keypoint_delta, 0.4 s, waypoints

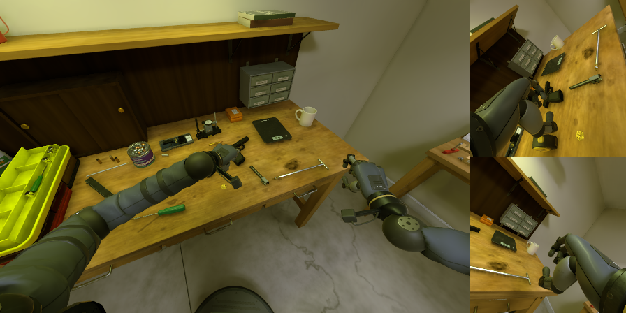R 353 425 340, 4 71 70, 4 -70 71, 14, tips 17 27 106, 17 67 108, 6 44 74, -10 41 66, -21 39 60. L -18 484 421, 2 94 33, -54 29 -79, 17, tips 17 -24 107, 17 -69 108, 7 -43 74, -10 -40 66, -21 -39 60. Head 3 46. Camera 614, 0 72 69, 100 0 0

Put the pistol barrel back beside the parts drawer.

R500500500500499500500499500t500499500i500500500m500500500r500500500l500500500 L389502430517472571489454563t500500499i500500500m500500500r500500500l500500500
